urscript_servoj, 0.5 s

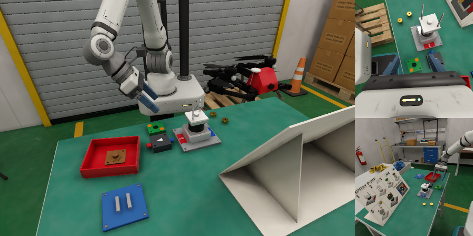R joints 26 14 115 37 72 48, 469 -58 116, 4 62 -78, 100 -5 1, 78. Torso joints 399. Camera 1066 -76 445, -82 13 -55, 17 99 -3
servoj([0.4558, 0.2506, 2.0085, 0.6472, 1.2510, 0.8352])
rq_move(74)
set_torso([0.399])

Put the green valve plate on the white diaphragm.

servoj([0.4337, 0.3865, 2.0041, 0.5738, 1.2059, 0.6537])
